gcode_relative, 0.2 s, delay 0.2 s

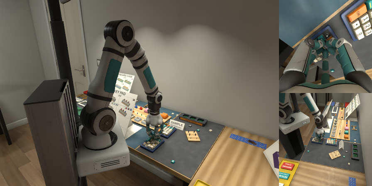R 378 178 49, 0 0 -100, 56 -83 0, 14, tips 0 -15 146, 15 -5 146, 9 12 146, -9 12 146, -13 -4 146. Base. Camera 55 -645 644, 26 90 -34, 96 -28 -2

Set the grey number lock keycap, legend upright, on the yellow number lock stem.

G91 G1 X0.0 Y0.1 Z-1.4 A0.0 B0.0 C0.0 S13.0
